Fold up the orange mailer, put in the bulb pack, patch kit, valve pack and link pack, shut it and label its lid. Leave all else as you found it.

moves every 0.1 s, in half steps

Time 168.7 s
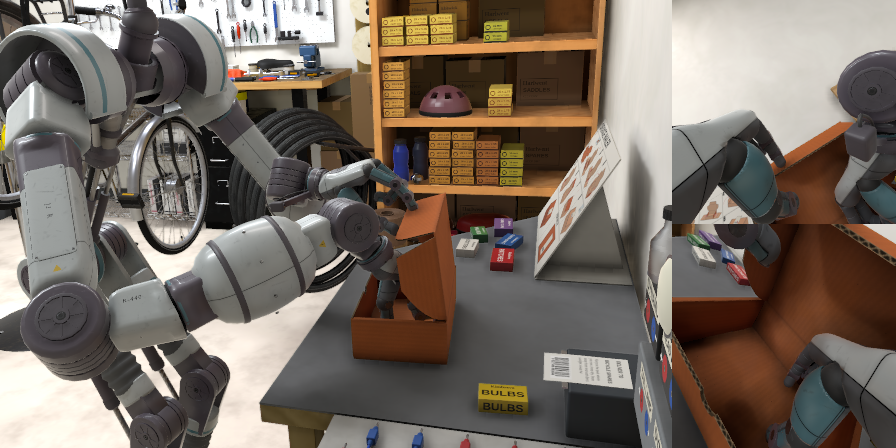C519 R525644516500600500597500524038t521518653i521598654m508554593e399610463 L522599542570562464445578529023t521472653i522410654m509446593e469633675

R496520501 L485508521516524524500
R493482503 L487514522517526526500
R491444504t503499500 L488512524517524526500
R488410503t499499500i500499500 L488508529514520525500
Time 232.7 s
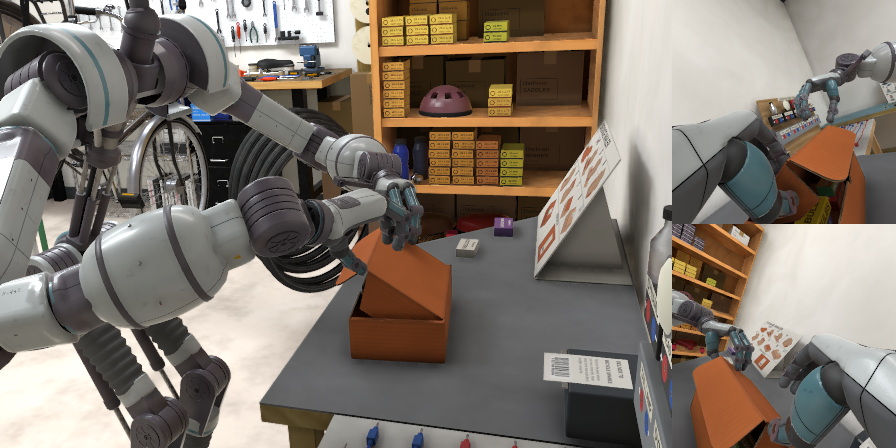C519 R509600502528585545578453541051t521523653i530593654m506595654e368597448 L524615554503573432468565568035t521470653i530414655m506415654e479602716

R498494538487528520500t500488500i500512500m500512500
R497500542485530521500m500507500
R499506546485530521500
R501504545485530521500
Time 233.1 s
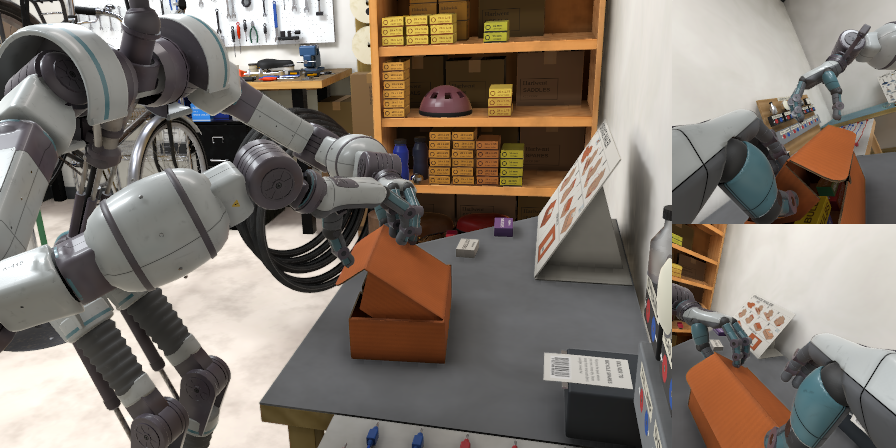C519 R508600508523592532590467530073t521512653i530605654m506606654e372591445 L524616554503573432468565568035t521470653i530414655m506415654e479602716

R501508545486530523500
R501506545486530523500
R502506547486530523500
R503506546486530523500
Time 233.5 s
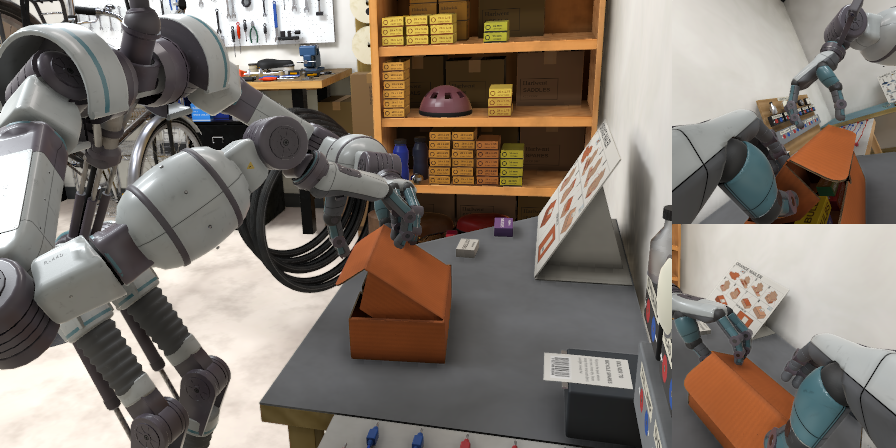C519 R508602518512598518599486510074t521511653i530605654m506606654e385594448 L524615554503573432468565568035t521470653i530414655m506415654e479602716

R503508544485530521500
R503510540485528521500
R506520530488520518500
R512534519492512512500
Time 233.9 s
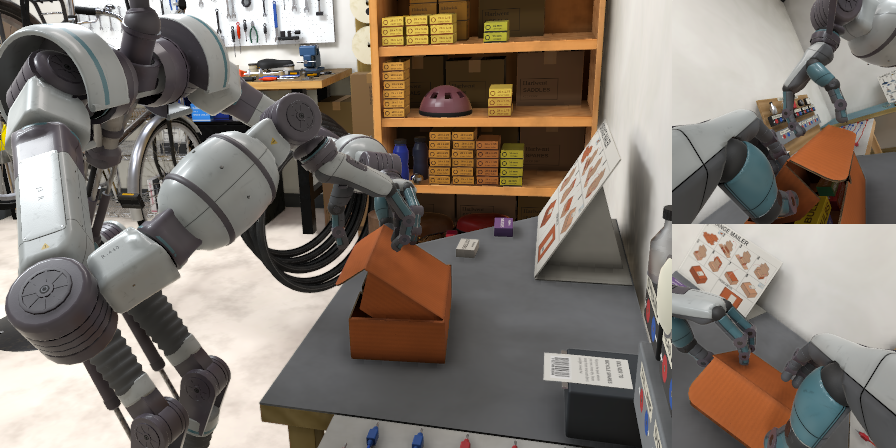C519 R508604525501600508600500492074t521511653i530605654m506606654e402597454 L524615554503573432468565568035t521470653i530414655m506415654e479602716

R511542506496506500500t500502500i500499500
R504532500495502483500t501506500i500497500m500499500
R497522499495498472500t500503500i500498500 L505488513504502499500i500501500
R494518500496496467500t500502500i500496500m500495500 L515466542509504496500i500499500
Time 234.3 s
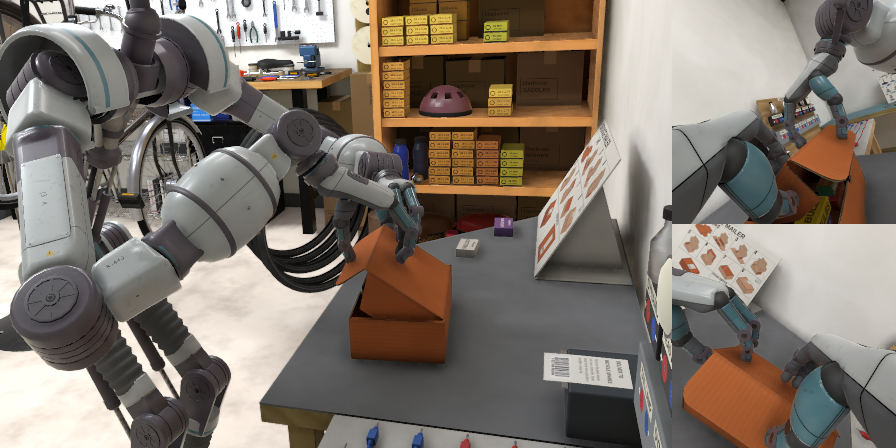C519 R510610526506600504599495489070t521514653i530604654m506605654e398601456 L524616554503573432467565569035t522470653i530414655m506415654e480601717

R496520500497498467500t500499500i500495500m500495500 L523456551516506496500t500501500m500499500
R496522500497498465500m500495500 L523468536518508497500t500503500i500496500m500496500
R497522499497496467500i500495500m500495500 L522484513523510497500t500505500i500495500m500495500
R499518498497496471500i500496500m500495500 L523490499526512496500t500503501i500496500
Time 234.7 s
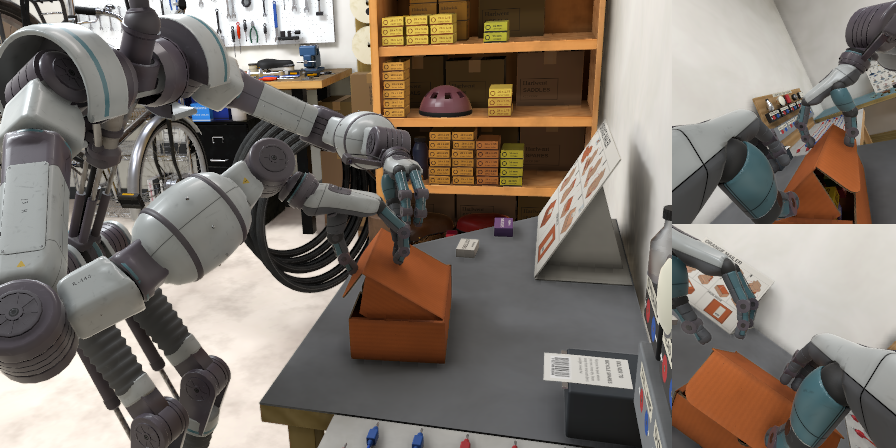C519 R509613526528596502596472492065t521514653i530599654m506600654e384606455 L528609562502580440472559576039t522472653i530412655m506412654e485589721

R503514497498496473500i500495500m500495500e442512502 L526488496530514494500
R503512497498496473500i500496500m500495500 L526490496533514496500t500501500
R503514497498494473500t500507500m500499500 L527490498535514495500m500499500
R503514497498494473500 L527492498535514495500
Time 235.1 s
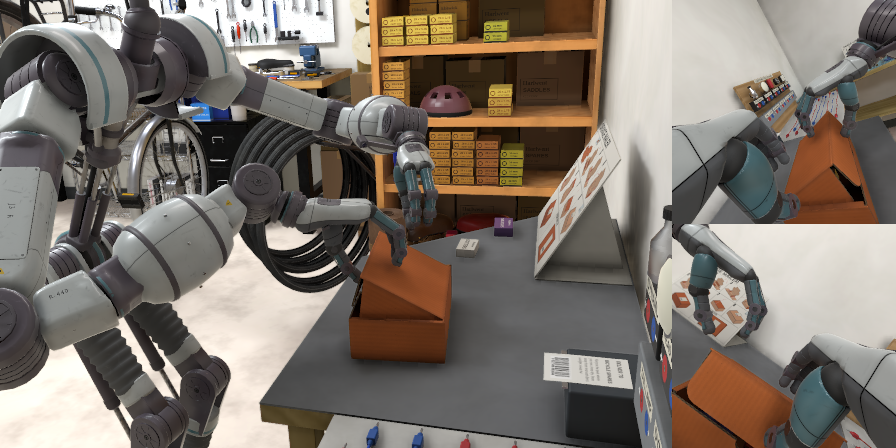C519 R510615526545589502589455495060t522513653i529593654m506594654e374608456 L533607562500590457481542589045t521475653i530409655m506410654e495583714

R503516497499494477500t500509500i500497500m500499500 L528490495534514493500
R499518498500496483500i500497500 L528490495534514493500
R499518498500496489500t500506500i500496500m500497500 L522494496526512496500
R501510497500498494500t500505500i500497500m500497500 L512496497514506499500
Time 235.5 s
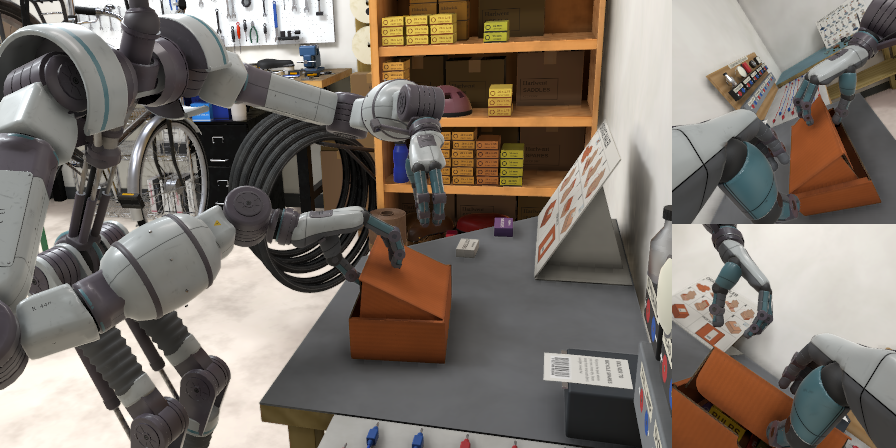C519 R510618526557582503582443499050t522521653i529590654m506593654e366611458 L539606562501598481493519598046t521475653i530409655m506409654e504578704

Rt500505500i500497500m500497500
R502502499t499505499i500497499m500496499
Rt500505499i500497499
Ri500497500m500497500
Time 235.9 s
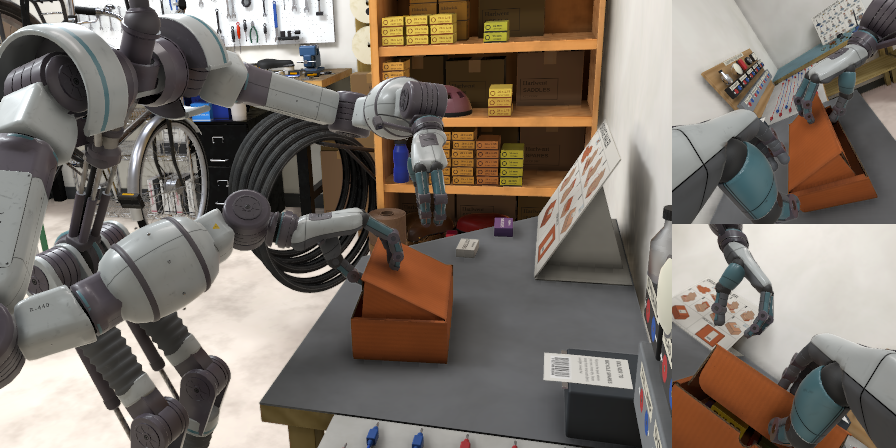C519 R510618526558581503581442499041t522526653i529586654m506588654e365611459 L539606562501599483494517598046t521475653i530409655m506409654e505578703

Rt500503500
Ri500497500
Rt500504500i500496500m500498500 L500500500
Rt500505500m500498500
Rm500498500
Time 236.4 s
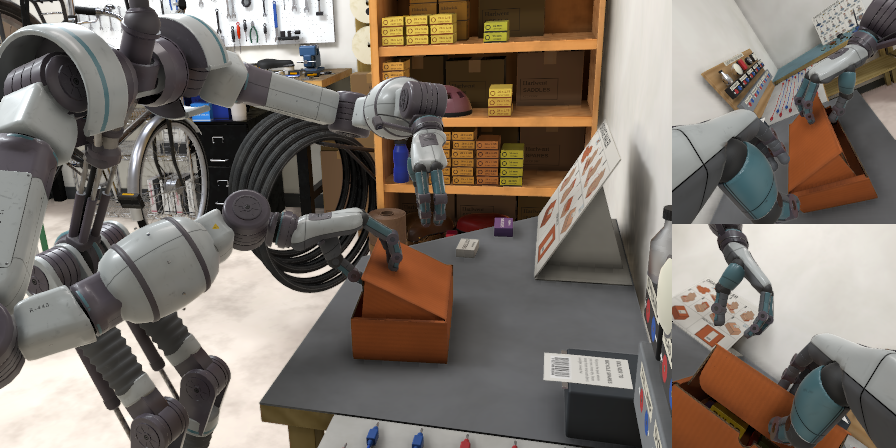C519 R510618526558581503581442499039t522527653i529585655m506586654e365611459 L539606562501598483494517598046t521475653i530409655m506409654e505578703

Ri500496499
Rm500499500
R502504499
R501510502499500507500
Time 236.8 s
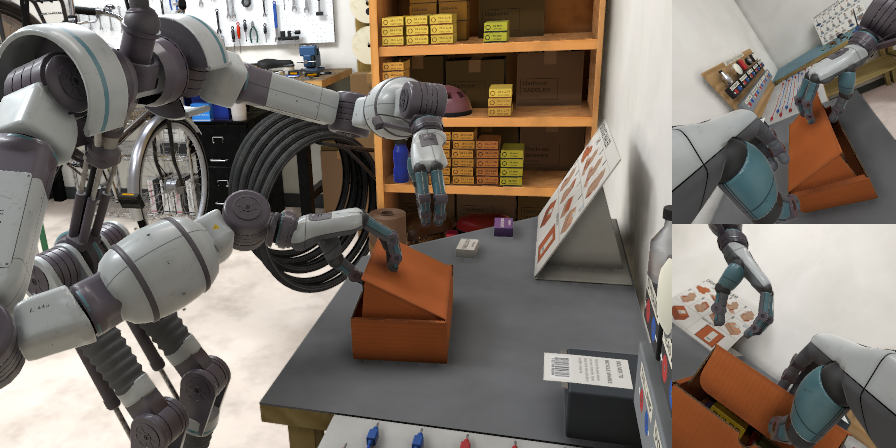C519 R510618526559581503581441499037t522527653i530585654m506585654e365611459 L539606562501598483494517598046t521475653i530409655m506409654e505578703

R498516505500502515500
R494518507501502519500
R490520506500500522500t500503500i500498500 L502500499
R490518508500500528500t500501500i500499500e540478482
